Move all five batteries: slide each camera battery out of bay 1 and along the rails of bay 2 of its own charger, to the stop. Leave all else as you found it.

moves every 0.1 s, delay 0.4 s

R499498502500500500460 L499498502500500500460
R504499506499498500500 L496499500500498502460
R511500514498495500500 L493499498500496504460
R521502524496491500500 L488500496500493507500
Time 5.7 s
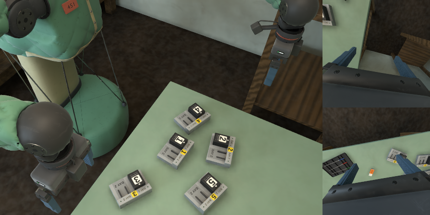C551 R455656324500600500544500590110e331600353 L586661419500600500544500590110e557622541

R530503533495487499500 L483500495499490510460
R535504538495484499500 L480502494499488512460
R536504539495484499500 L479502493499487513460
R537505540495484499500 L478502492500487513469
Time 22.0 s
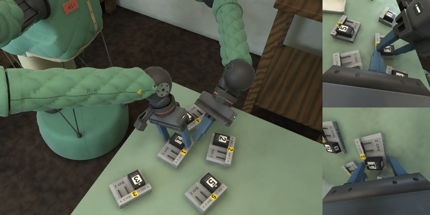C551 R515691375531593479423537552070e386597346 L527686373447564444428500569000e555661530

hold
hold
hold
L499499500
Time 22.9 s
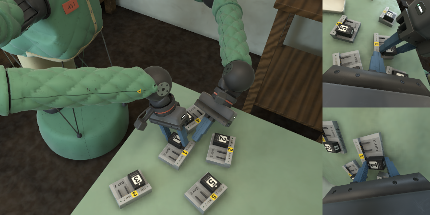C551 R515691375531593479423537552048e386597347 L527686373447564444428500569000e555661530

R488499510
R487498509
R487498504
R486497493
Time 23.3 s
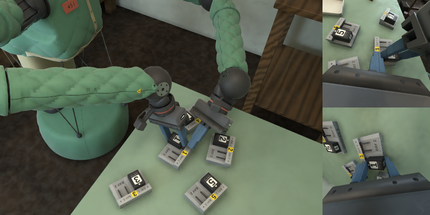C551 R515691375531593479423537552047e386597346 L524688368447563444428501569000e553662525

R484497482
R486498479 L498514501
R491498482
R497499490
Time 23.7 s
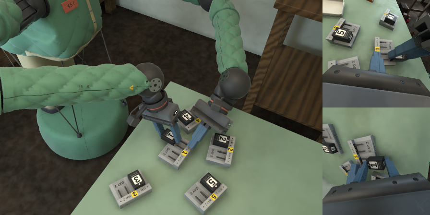C551 R510691378531593479423538552047e382598345 L524688368446562443428501569000e552663525

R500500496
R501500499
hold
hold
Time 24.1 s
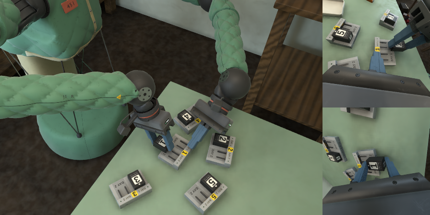C551 R505691370531593479423537552047e373602344 L524688368446562443428501569000e552664525

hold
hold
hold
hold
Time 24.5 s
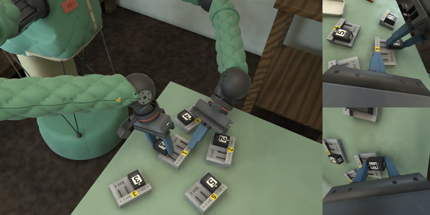C551 R505691369531593479423537552047e373602344 L524688368446562443428501569000e552664525

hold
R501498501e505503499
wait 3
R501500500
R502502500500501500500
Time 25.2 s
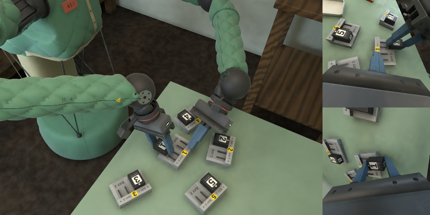C551 R505691369531593479423537552047e373603344 L524688368446562443428501569000e552664525

R503502500
R503500499
R505500497
R506500496 L498512501
R506499497 L499503501
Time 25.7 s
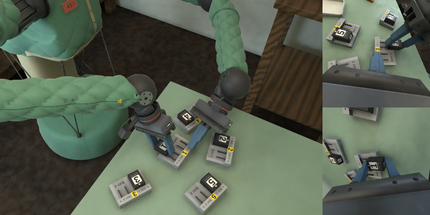C551 R505692368531593479423537552047e374603344 L524688368446562443428501569000e552664525

R504499498 L499494501
L498492501
hold
hold
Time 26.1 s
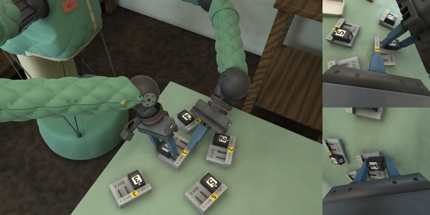C551 R507692367531593479424537553047e375602344 L524688368446562443428501569000e552664525

hold
R499499502500500500518
L500499501
hold
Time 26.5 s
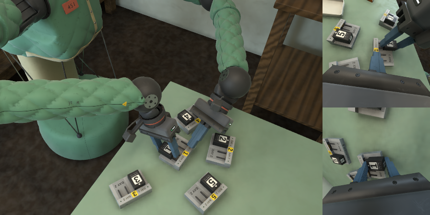C551 R509692366531593479424537553047e376602344 L524687368447564445428500569000e553661525

hold
R500498501500500501519 L500497502
R501495499503500506500 L504490508500501500500
R501495499508501512509 L508483514
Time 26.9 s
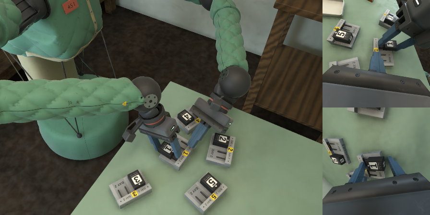C551 R508692366531593479424537553065e376602344 L524687368447564445428500569000e553661525

R504492499510500514500 L509483514500501500500
R504492499510500514500 L506488510
R504495497510500514500 L502492506
R504497497510500514500 L501495505e499500497
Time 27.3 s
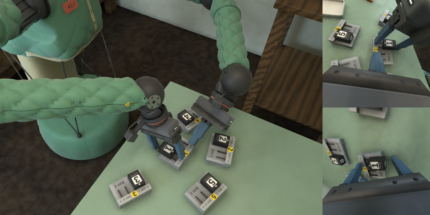C551 R509691366526595482422531554091e377601344 L525684370446564445428500570000e553661526

R503500499507500509500 Le498501495
R501504501e516507499
R499504500e508509498
R499503500499500500460 L499498501
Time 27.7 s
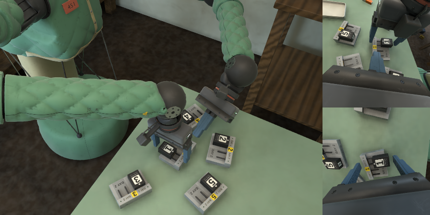C551 R511689364506600496418507557092e386597346 L527680373446564445429500570000e555659529

R500499501 L500496501
L500496502
L500496502
L499496501
